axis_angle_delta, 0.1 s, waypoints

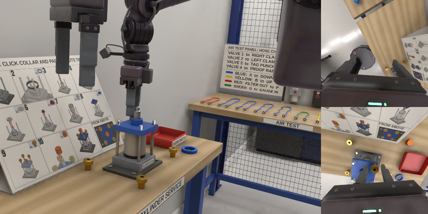R 515 -96 144, 0 0 -100, 29 -96 0, 38. L 392 273 287, 0 0 -100, 86 -50 0, 110. Base. Camera 27 678 358, 45 -87 -21, -88 -48 8

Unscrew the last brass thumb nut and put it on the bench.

right position: 0.0 -0.1 0.0; rotation: 0.44 -0.64 0.63 0.1; gripper: 0.0
left position: 0.0 0.0 0.0; rotation: 0.68 0.13 0.72 0.3
base: 0.0 0.0 0.0
